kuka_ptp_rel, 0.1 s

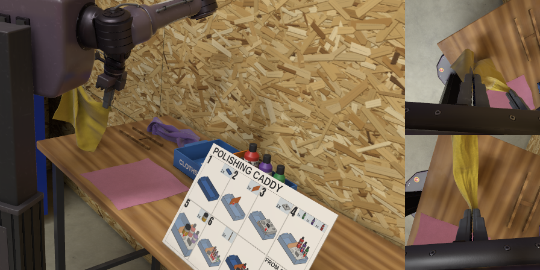R joints 105 28 -119 122 -52 -4 96, 375 -29 192, 7 22 -97, 99 -11 5, 2. L joints 117 41 -112 121 -72 16 15, 405 129 287, -1 -7 -100, 44 -90 6, 2. Torso joints 877. Base. Camera -1156 -913 846, 87 30 -39, 36 -93 8

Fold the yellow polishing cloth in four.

R: PTP_REL {A1 -0.56, A2 0.29, A3 -0.48, A4 -1.29, A5 1.06, A6 1.05, A7 -3.24}
R: GRIP(1.0)
L: PTP_REL {A1 0.18, A2 -0.60, A3 -0.01, A4 -0.02, A5 -0.06, A6 0.19, A7 -3.32}
L: GRIP(0.7)
